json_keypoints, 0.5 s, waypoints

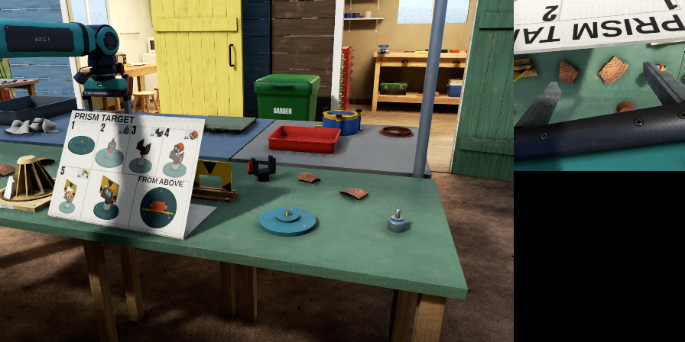R 575 -148 229, 0 0 -100, 0 100 0, 110. Base. Camera -487 -799 484, 92 18 -34, 19 -98 -1
{"arm": {"points": [575.4, -148.4, 348.8, 575.1, -213.3, 228.7, 575.1, -83.3, 228.8]}, "base": [0.0, 0.0, 0.000]}

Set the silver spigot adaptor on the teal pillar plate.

{"arm": {"points": [549.1, -165.1, 444.0, 549.0, -230.0, 324.0, 549.0, -100.0, 324.0]}}
